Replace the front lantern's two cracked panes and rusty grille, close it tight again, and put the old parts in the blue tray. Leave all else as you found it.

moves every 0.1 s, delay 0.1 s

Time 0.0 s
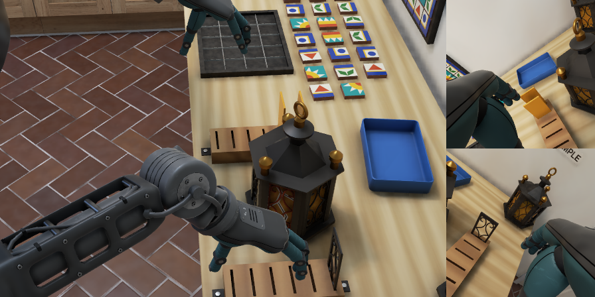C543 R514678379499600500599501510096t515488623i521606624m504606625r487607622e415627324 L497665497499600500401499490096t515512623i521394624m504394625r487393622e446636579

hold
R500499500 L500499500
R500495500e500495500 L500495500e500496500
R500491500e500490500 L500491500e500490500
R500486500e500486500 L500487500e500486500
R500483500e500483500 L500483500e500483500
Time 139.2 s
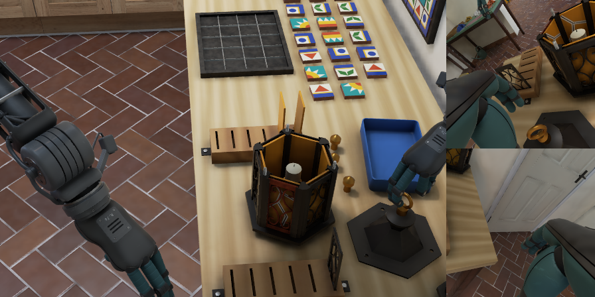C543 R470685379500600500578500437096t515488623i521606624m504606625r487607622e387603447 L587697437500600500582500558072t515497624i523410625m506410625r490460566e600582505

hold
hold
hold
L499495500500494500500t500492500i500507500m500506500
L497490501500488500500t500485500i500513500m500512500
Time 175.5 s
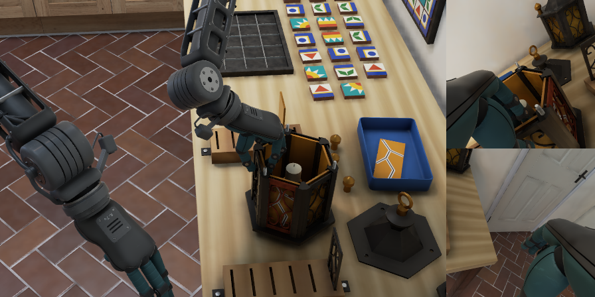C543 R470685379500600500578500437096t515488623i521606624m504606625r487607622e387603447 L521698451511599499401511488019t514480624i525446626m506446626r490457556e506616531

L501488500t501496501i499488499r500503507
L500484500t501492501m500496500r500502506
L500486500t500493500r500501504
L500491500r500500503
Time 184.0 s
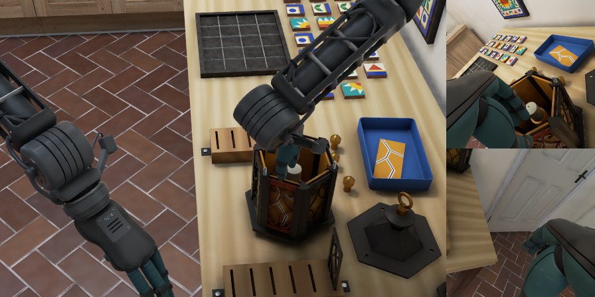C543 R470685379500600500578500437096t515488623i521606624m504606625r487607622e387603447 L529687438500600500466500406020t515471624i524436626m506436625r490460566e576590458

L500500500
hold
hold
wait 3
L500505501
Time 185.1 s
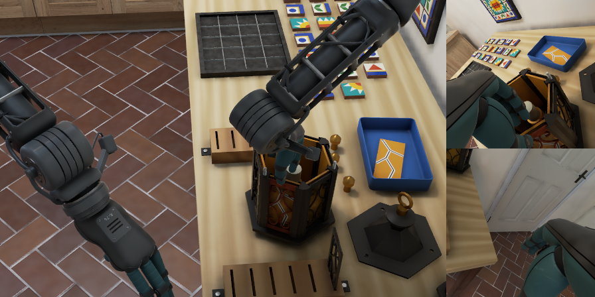C543 R470685379500600500578500437096t515488623i521606624m504606625r487607622e387603447 L530691439500600500462500408020t515471624i524436626m506436625r490460566e575592458

L500519501e491512506
L500516500e492513509
L500512501e494511508
L500507497
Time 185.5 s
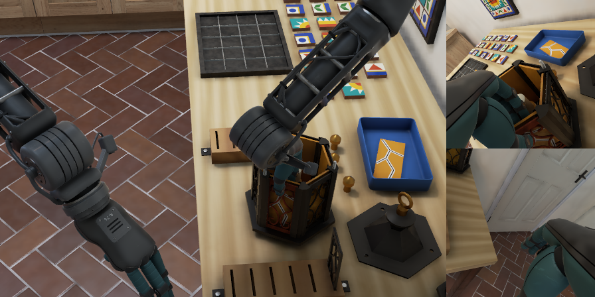C543 R470685379500600500578500437096t515488623i521606624m504606625r487607622e387603447 L530699439500600500461500408020t515471624i524436626m506436625r490460566e570598461

L498502494
L497500493
L497500495
hold
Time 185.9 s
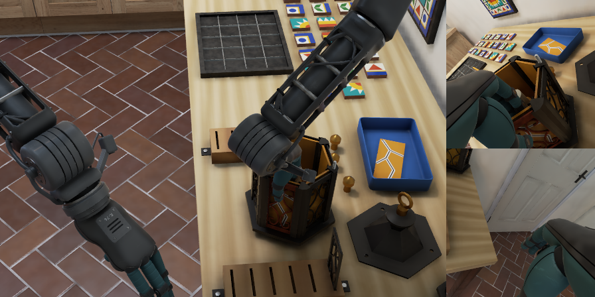C543 R470685379500600500578500437096t515488623i521606624m504606625r487607622e387603447 L529701438500600500462501408021t515471624i524435626m507435625r490460566e569598460

hold
Li499503499m500503500
Li499504499
Lm499504499
L499500497i500505499m499505499
L498499496
hold
L498497496i499506498m500506498
L498495497
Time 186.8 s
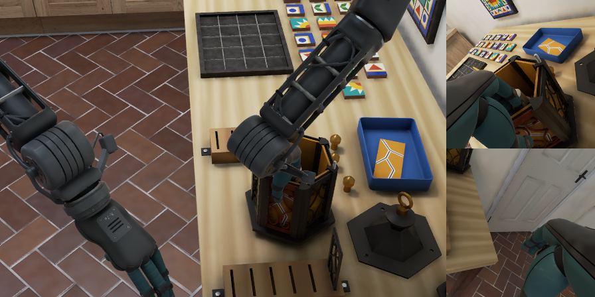C543 R470685379500600500578500437096t515488623i521606624m504606625r487607622e387603447 L529700437500600501462501408023t515471624i524433626m506433626r490460566e568599460

L498492497i499507498m500507497
L498490496
L499489496i499507498
L499488496m500507497
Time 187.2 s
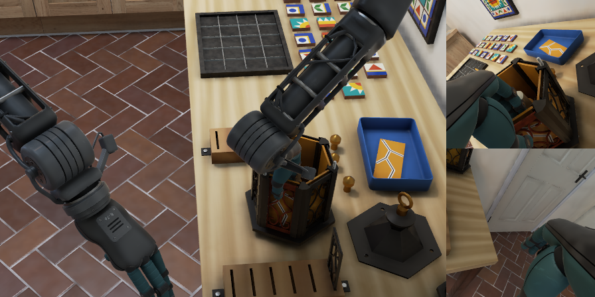C543 R470685380500600500578500437096t515488623i521606624m504606625r487607622e387603447 L529698437500600501461501408022t515471624i524434625m506434626r490460566e570597460

L499488495i499507498
L498489496i499507498
L498491496
Li499504499
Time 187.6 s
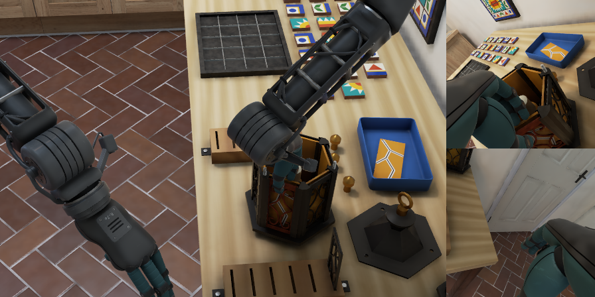C543 R470685379500600500578500437096t515488623i521606624m504606625r487607622e387603447 L529694437500600501461501408019t515471624i524437625m506436625r490460566e572596460

Li500497501m500499500
Li501495502m500496502
Lm500495502
hold
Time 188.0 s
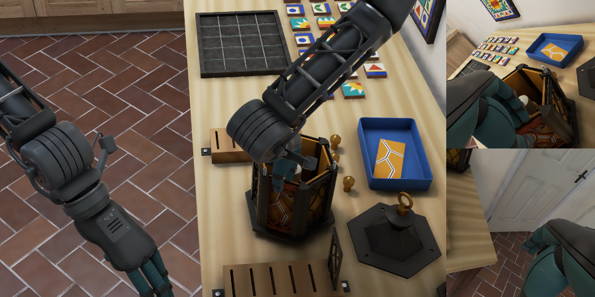C543 R470685379500600500578500437096t515488623i521606624m504606625r487607622e387603447 L528693436500600500462500408018t515471624i523437625m506438625r490460566e572595460

Li500499500
hold
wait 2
L500497500
L500494500
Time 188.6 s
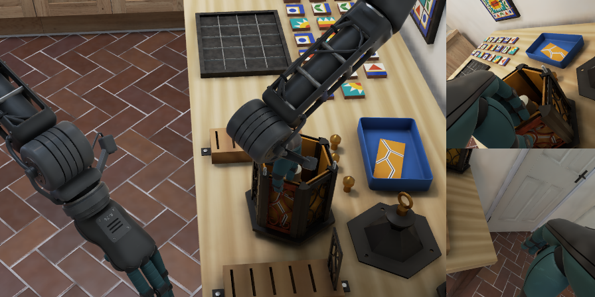C543 R470685379500600500578500437096t515488623i521606624m504606625r487607622e387603447 L528692436500600500462500408020t515471624i524436625m506436625r490460566e572595460

L501489502
L502486504
L503489506
L503496507
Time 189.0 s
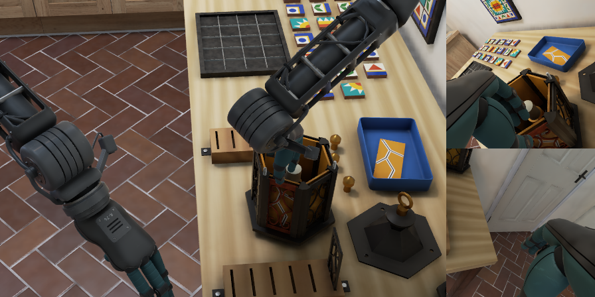C543 R470685379500600500578500437096t515488623i521606624m504606625r487607622e387603447 L529688437500600500462500408020t515471624i524436625m506436625r490460566e575594460

L502500505
hold
hold
hold
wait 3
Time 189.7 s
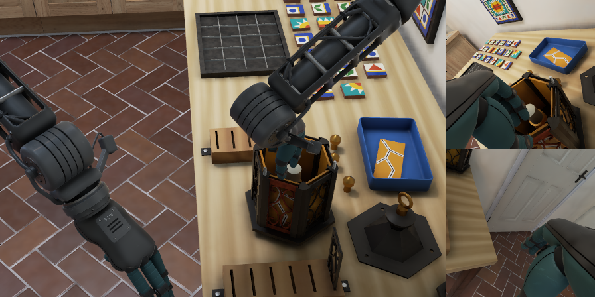C543 R470685379500600500578500437096t515488623i521606624m504606625r487607622e387603447 L530687439500600500462500408020t515471624i524436625m506436625r490460566e576593462

L500505501
L500510501
L500515500
L500517500
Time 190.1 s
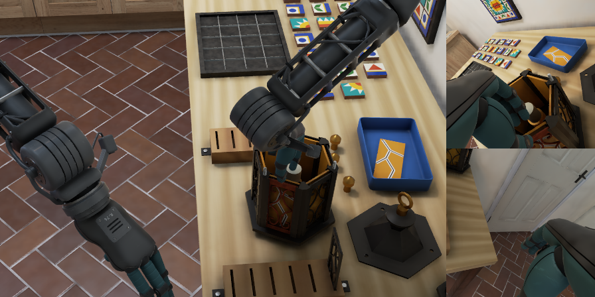C543 R470685379500600500578500437096t515488623i521606624m504606625r487607622e387603447 L530690439500600500462500408020t515471624i524436625m506436625r490460566e576594462

L500519501
L500519500
L500515500
L499511499499499500500
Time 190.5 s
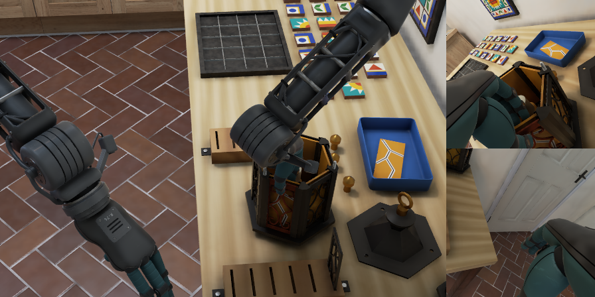C543 R470685379500600500578500437096t515488623i521606624m504606625r487607622e387603447 L530699439500600500462501408020t515471624i524436625m506436625r490460566e571598462

L498506497
L497502494500500500500
L498500494
L498500495
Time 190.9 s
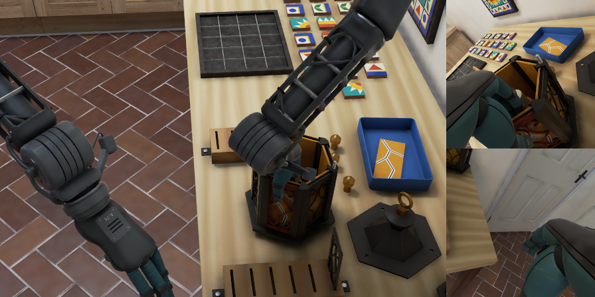C543 R470685379500600500578500437096t515488623i521606624m504606625r487607622e387603447 L529700438500600500462500407021t515471624i524435625m506435625r490460566e569599461

hold
Li500502500m500502500
hold
Li500503499m500503499
L499500497i499504499m500504499
L498500495
L497499494i499504499
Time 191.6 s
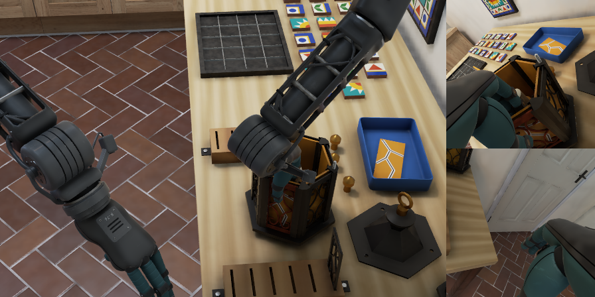C543 R470685379500600500578500437096t515488623i521606624m504606625r487607622e387603447 L529701437500600500462501407022t515471624i524434626m506434626r490460566e568599461

L497499494m500505498
L498497495i500506499r500500499
L498495495m500507497
L498493495i499508498m499508497
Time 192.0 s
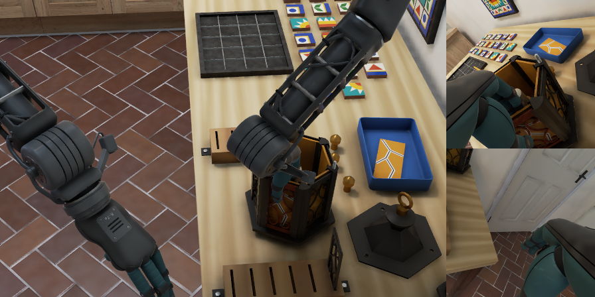C543 R470685380500600500578500437096t515488623i521606624m504606625r487607622e387603447 L529700437500600501462501407024t515471624i524432626m507432626r490460566e568599460

L498490495
L498488495i498509498m499509497r500500501
L498488495i499510497m500510496
L498488495
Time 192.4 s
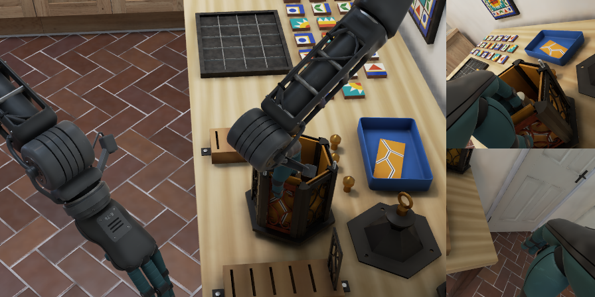C543 R470685380500600500578500437096t515488623i521606624m504606625r487607622e387603447 L529696437500600501462501407023t515471624i524433626m506433626r490460566e570598460

L498489495i499510497m500510496
L498491494i498510497m499510496
Li498510497m499510496
Li498511497
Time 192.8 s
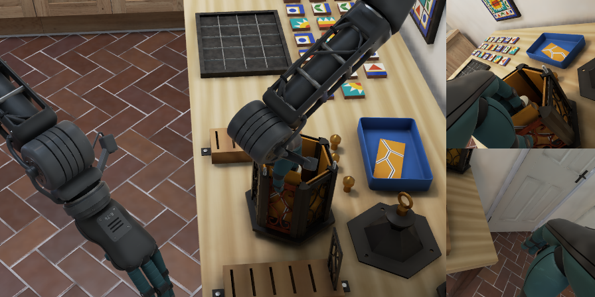C543 R470685380500600500578500437096t515488623i521606624m504606625r487607622e387603447 L529693437501600501462501407022t515471624i524434626m506434626r490460566e572596460

Lm499511496
Li499511497
L497497494t500496501i500506499m500506498
Li500502499m501502499
Lt500496500i500501499m500501499
L498497495t500494499i499502499m500502499
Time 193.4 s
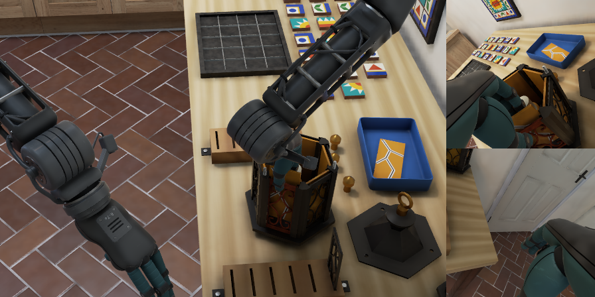C543 R470685380500600500578500437096t515488623i521606624m504606625r487607622e387603447 L529693437500600501462501407021t515468625i524432626m507432626r490460566e572596460

Lt500494500i499503500m500503499
Li499502500m500503499
Lt500496500
Lt500495500i500503499
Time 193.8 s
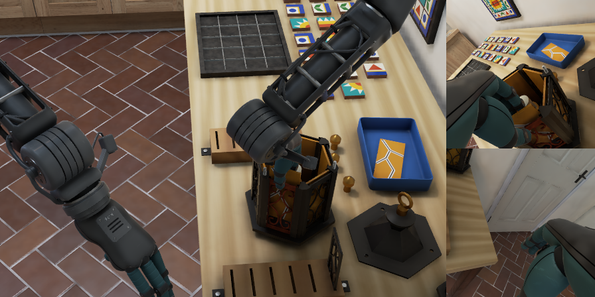C543 R470685379500600500578500437096t515488623i521606624m504606625r487607622e387603447 L529693436500600500462500407017t515462625i524430626m507430627r490460566e572596460

Lt500495500
Lt501497499i499507499m500505498r500500499
Lt501493496i499509498m499508497r500500497
Lt502488494i498512497m499511496
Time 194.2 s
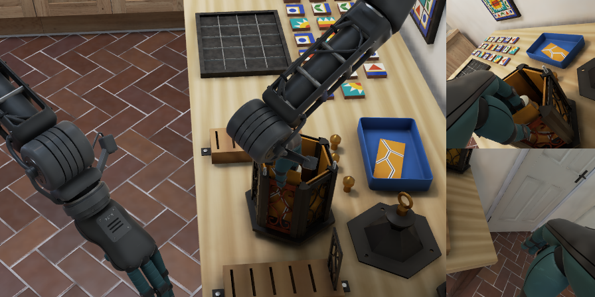C543 R470685379500600500578500437096t515488623i521606624m504606625r487607622e387603447 L529693436500600500462500407011t515457624i524431626m507430626r490460566e572596460

Lt501489495i499512497m499511496r500500497
Lr500500497
Lt500497498i499510497
L498498495r500500497
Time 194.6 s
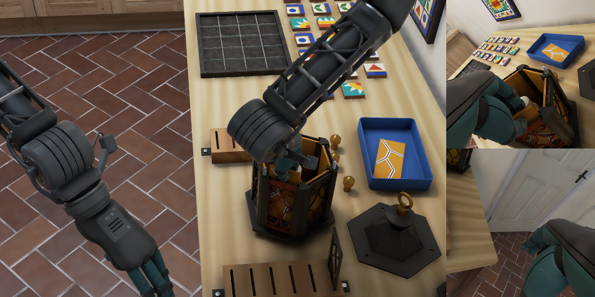C543 R470685380500600500578500437096t515488623i521606624m504606625r487607622e387603447 L529693437500600501462501407000t516448620i524433626m506433626r490460562e572596460

hold
L498498496r500499497
L500498500r500499497e503496499
L502498505m500508497
L502497504t501495498i499508498r500499498
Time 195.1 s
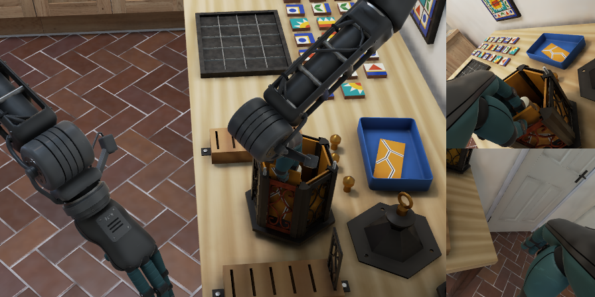C543 R470685379500600500578500437096t515488623i521606624m504606625r487607622e387603447 L529692438500600500462500408000t516451620i524436625m506436625r490459557e573595461

L501497503i499506498m500504498
L500494501t501492497i499504499m500503499r500499499
L500490501t501491496
L500484501r500499500
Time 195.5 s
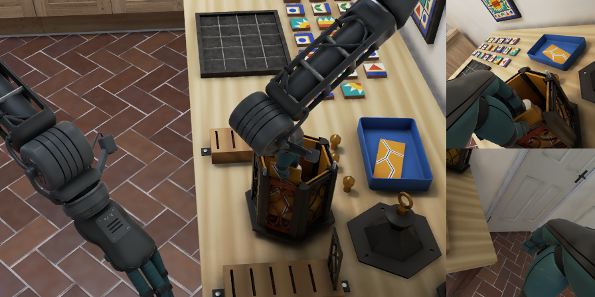C543 R470685379500600500578500437096t515488623i521606624m504606625r487607622e387603447 L529690438500600500462500407000t516452621i523437625m506436624r490457556e575594461

L500478501
L501473501t501490496
L501470501
L500468500
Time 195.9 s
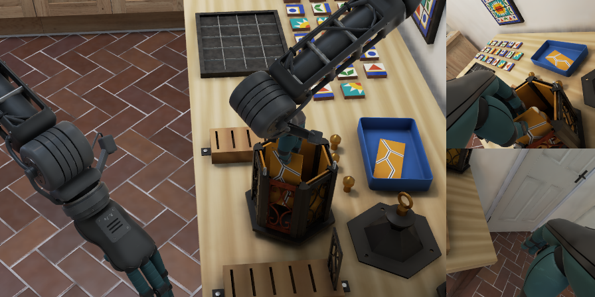C543 R470685379500600500578500437096t515488623i521606624m504606625r487607622e387603447 L529679438500600500462500407000t516451621i523437625m506436625r490457556e580590461

L500468500i500505499
L500470500m500504499
L500473500500499500500e509482494
L501476500500496499500t501490495i499506498e509479491
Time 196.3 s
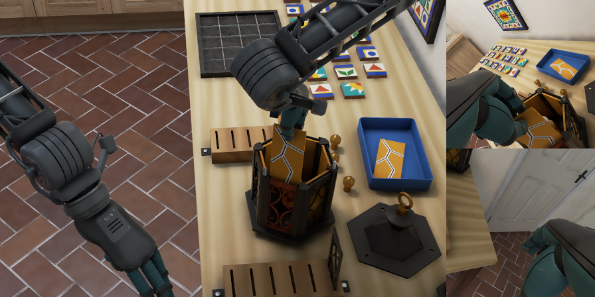C543 R470685379500600500578500437096t515488623i521606624m504606625r487607622e387603447 L529666439500600500463500407000t516451621i524436625m506436625r490457556e584584461

L501479500500493499500e508484496
L502483503500489499500e509492504
L504486504500486499500
L506489505500484498500
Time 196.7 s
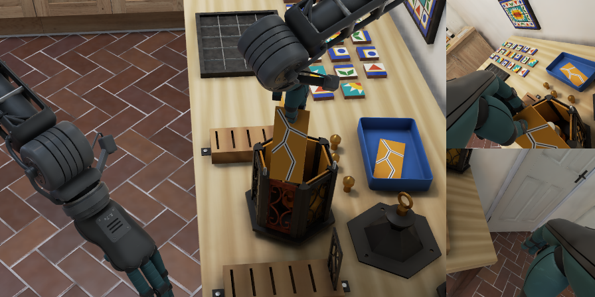C543 R470685379500600500578500437096t515488623i521606624m504606625r487607622e387603447 L530659439502600499474500403000t516450620i524436625m506436625r490457556e587579460

L508492506500482497500
L509495507500481498500
L510496508500481498500
L511498509500481497500
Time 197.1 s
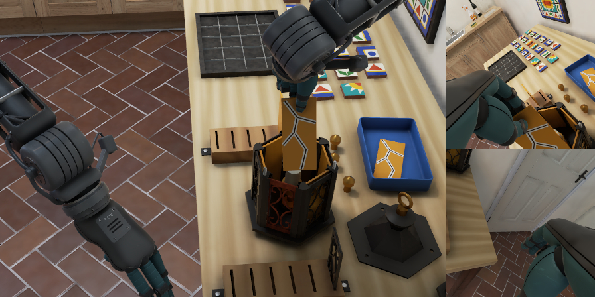C543 R470685379500600500578500437096t515488623i521606624m504606625r487607622e387603447 L534655442505600500501500400000t516450620i524436625m506436625r490457556e592578467

L511500509500481497500
L511500508501480498500
L511501508501481498500
L511502508501481498500
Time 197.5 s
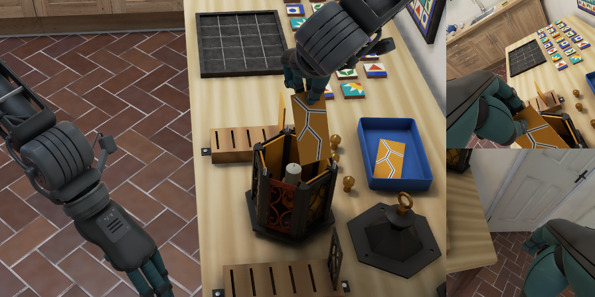C543 R470685379500600500578500437096t515488623i521606624m504606625r487607622e387603447 L539655446509600503530500405000t516450620i524436625m506436625r490457556e597578476

L511502508501481498500
L511502508501481498500
L511503508501481498500
L511503509502481498500
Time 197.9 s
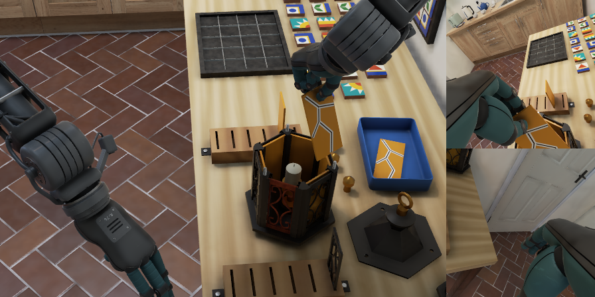C543 R470685379500600500578500437096t515488623i521606624m504606625r487607622e387603447 L544656450511599508559500419000t516450620i524436625m506436625r490457556e601578488

L511503509502481498500
L511503508502481498500
L511503508502481498500
L512504508502481498500
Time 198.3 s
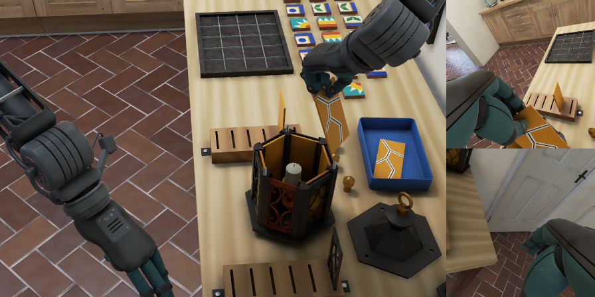C543 R470685379500600500578500437096t515488623i521606624m504606625r487607622e387603447 L549657454511598515580500440000t516450620i524436625m506436625r490457556e603577498

L512504507502481499500
L511504508502481499500
L511504508502481499500
L512504508502481499500
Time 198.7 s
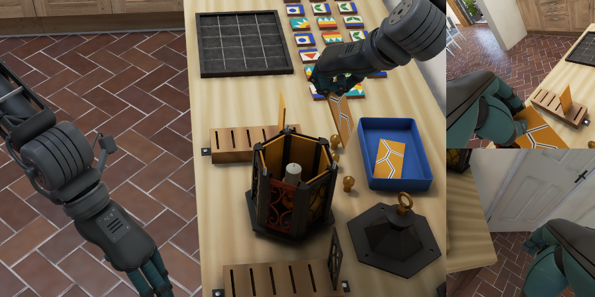C543 R470685379500600500578500437096t515488623i521606624m504606625r487607622e387603447 L553659457508598520592500461000t516450620i524436625m506436625r490457556e604575506

L512504508502481499500
L511504508502481500500
L511504508502481500500
L512504508503481500500
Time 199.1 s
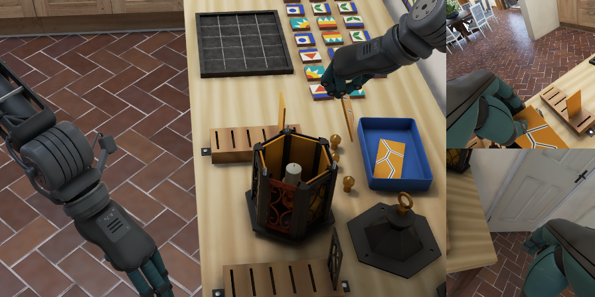C543 R470685379500600500578500437096t515488623i521606624m504606625r487607622e387603447 L557661461502597525599500490000t516450620i524436625m506436625r490457556e604573515

L512504508503481500500
L512504508502481500500t501490495
L512504508502481500500
L512504509502481501500
